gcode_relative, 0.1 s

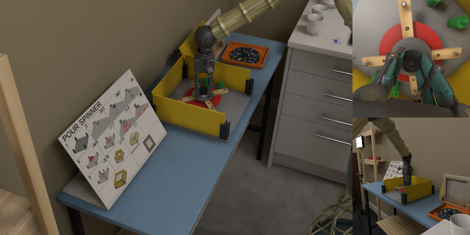R 801 -79 93, 0 1 -100, 95 33 0, 33. Base. Camera 331 1327 1173, 30 -71 -64, -92 -38 -1

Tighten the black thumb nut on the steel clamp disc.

G91 G1 X0.0 Y0.0 Z0.0 A-0.1 B0.1 C-11.4 S23.6
